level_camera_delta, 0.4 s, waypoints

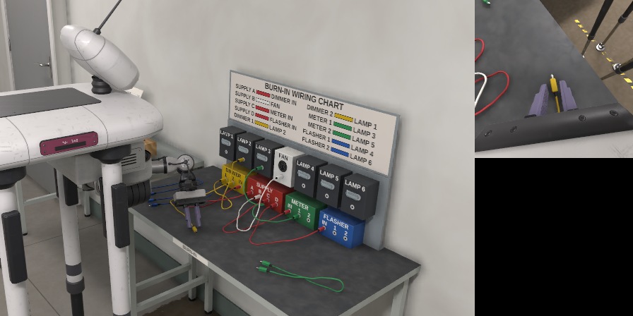R -123 901 1698, 20 81 -55, -93 -1 -36, 24. Camera 922, 1 35 94, 100 -4 0

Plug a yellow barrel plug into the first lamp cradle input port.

R501500500500500499476
